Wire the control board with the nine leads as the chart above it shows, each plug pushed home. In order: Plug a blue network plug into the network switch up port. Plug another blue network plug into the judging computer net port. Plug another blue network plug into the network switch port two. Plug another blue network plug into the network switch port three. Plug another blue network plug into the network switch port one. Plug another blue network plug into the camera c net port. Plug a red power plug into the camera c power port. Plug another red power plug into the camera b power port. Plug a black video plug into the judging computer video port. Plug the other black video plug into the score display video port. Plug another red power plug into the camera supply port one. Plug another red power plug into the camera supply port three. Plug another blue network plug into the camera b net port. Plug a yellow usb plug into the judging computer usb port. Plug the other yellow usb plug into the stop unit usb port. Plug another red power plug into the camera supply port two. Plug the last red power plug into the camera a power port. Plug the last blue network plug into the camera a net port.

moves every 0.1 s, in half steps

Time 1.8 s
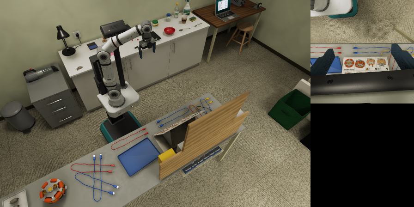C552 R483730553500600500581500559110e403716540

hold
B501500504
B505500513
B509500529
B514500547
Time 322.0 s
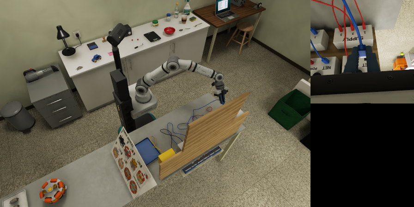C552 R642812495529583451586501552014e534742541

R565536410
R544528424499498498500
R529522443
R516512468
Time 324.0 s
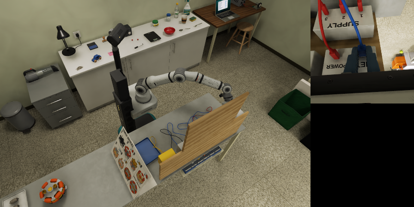C552 R655819475530582451585500553014e549761529

hold
hold
R506500492
R507500490
R509500487
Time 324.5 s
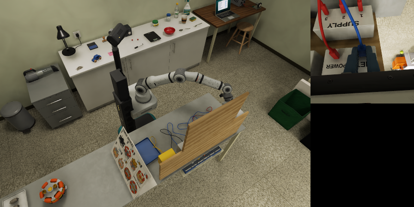C552 R655819475530582451585501552014e549762528

R510500485
R510500485
R509500487
hold
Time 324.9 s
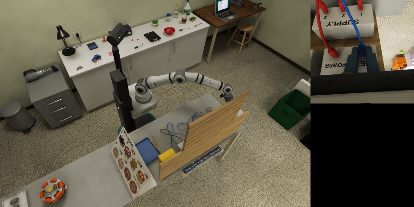C552 R656819473530582451585501552014e550764528

hold
R503500495
R500500500
R499500502
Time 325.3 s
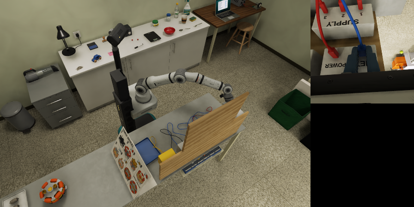C552 R656819473530582451585500553014e549763528

hold
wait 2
R500500500500500500514
hold
hold
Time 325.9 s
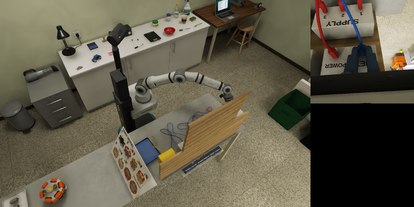C552 R656819473531581450585500553015e549762528

hold
R500500500
hold
R499498504
R486484523
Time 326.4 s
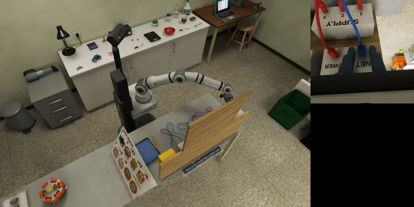C552 R656820474530581450585500553028e549762528

R471466544500500500540
R445446554503502503540
R425436543506504507540
R413430501512508511540
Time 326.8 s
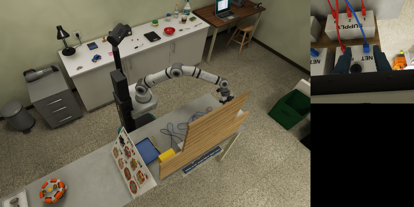C552 R646810483529583451586501552045e540749534

R408424458515510516534
R404422436522508519500
R403420441526504517500
R401414454527500515500
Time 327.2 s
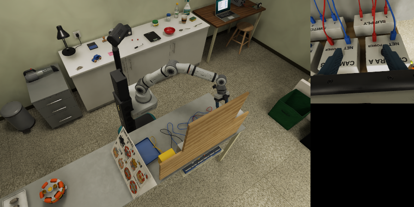C552 R627795473517591462588504548080e530741528

R406416463529496512500
R418426476526494509500
R437440483520492505500
R464466492511494503500
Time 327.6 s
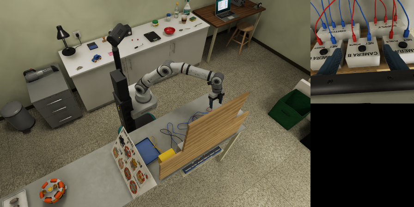C552 R610780468513597478586500552079e522737524

hold
hold
hold
R479498477500502500500
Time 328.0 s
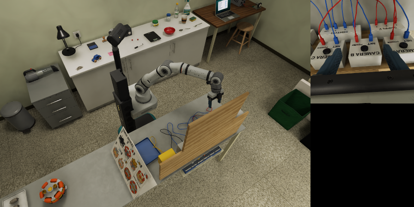C552 R609778468512597480585500553079e521737523

R457498454502504501500
R433498428
R417498418500504500500
R407496417500506500500
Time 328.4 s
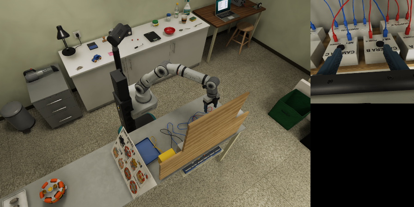C552 R597778455511598481586500550079e515734519

R402496421500506500500
R400500421500506500500
R395500427
R390498432500506500500
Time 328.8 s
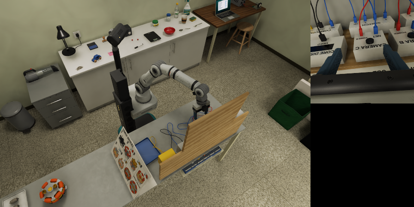C552 R576778439511598481588499547079e505731516

R390498437
R387500443499506502500
R383500449499506502500
R385500457498508501500
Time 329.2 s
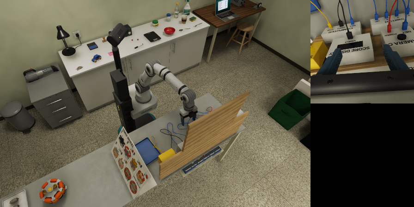C552 R553778427510598480590500544079e494727515

R389502462500506500500
R406502471500506500500
R425502478
R457500490
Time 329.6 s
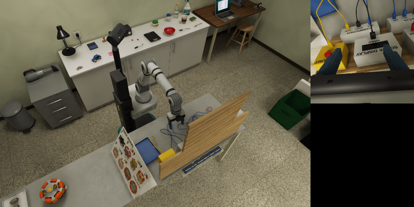C552 R534779421510597480592499540079e486725516

hold
hold
hold
R478504483500500508500
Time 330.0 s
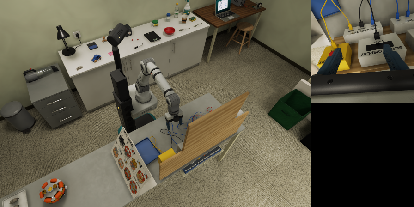C552 R532778420509598480592500540079e486725516

R454510464501498518500
R425514443502496529500
R408514435504496534500
R395514435507498538500
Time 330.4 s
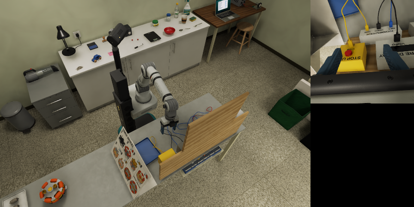C552 R518781411493598481589515542079e487729507

R392514436509498537500
R387512442511500536500
R382508447511502538500
R380508454513504538500
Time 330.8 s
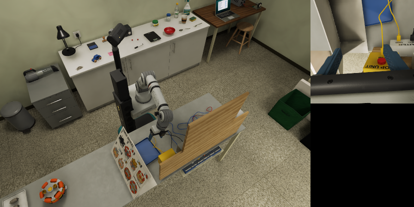C552 R495783399468594489583534544079e486737493

R382510460515504535500
R388520468513506531500
R401530477512506528500
R434540488508506519500
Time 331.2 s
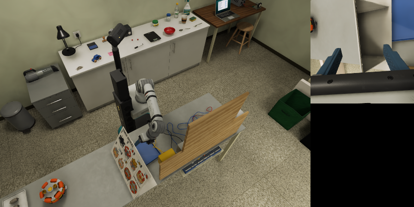C552 R473787392448585499576547545079e483746483

R462544499
R486530502501500502500
hold
hold
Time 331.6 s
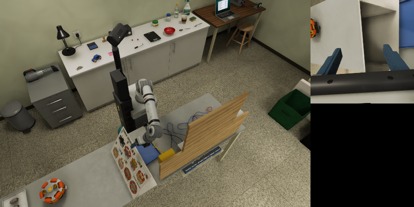C552 R468793391445584501575549545079e482746482

hold
R490518495
R480538487501500502471
R475554485
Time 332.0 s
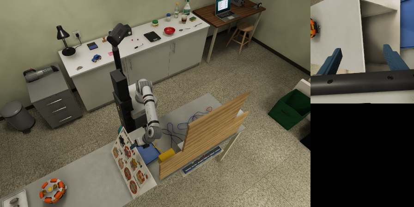C552 R466797390445583501575549545079e481747481

R477552486500500500460
R478544490499500498460
R481536491500500500460
R490522495500500500466
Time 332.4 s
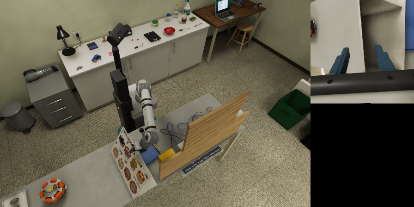C552 R461806388445583502575549545045e479750478

hold
hold
R500498500500500500473
hold
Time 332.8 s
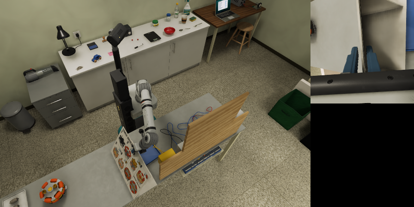C552 R461807387445583502575549545011e479750478

hold
hold
hold
hold
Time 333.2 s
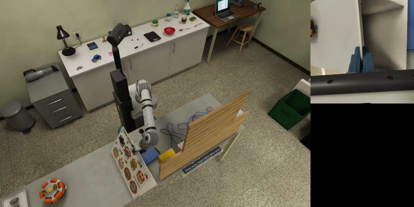C552 R461807387444583501574549545003e479750478

R501476502
R498452507
R481438520498508501500
R465442537498516501500
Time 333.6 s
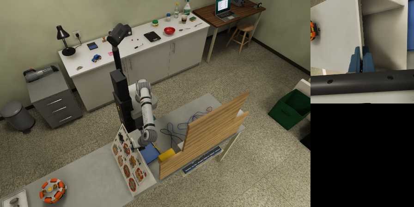C552 R459798390445583503576549543003e479748479

R453452551498522501500
R449460561498526501500
R463468571499536502500
R483472578501548502500
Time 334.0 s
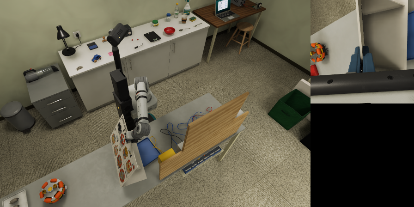C552 R451792401447584513583548528003e474741486

R506478584501560502500
R522484589500568500500
R534486588500568500500
R545488581500564500500
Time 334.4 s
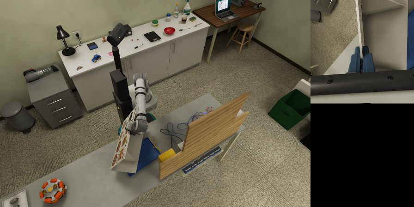C552 R455788421460584538586548484003e472737491

R560492568501554502500
R571496558501546502500
R580498553501542502500
R580498553500540500500
